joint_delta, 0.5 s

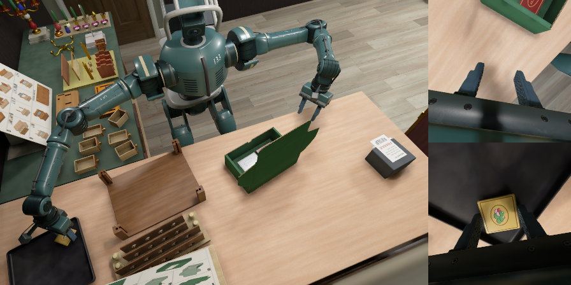R joints 98 73 -115 47 101 -69 12, 432 -703 21, 12 -11 -99, -65 -76 1, 60. L joints 115 80 -104 113 106 -85 -33, 399 338 142, 10 -22 -97, -92 -40 0, 52. Torso joints 319. Base. Camera 913 -260 968, -54 19 -82, 40 92 -5

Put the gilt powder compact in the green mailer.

R585538520596423427550491 L500501500500500500499500 B500500500
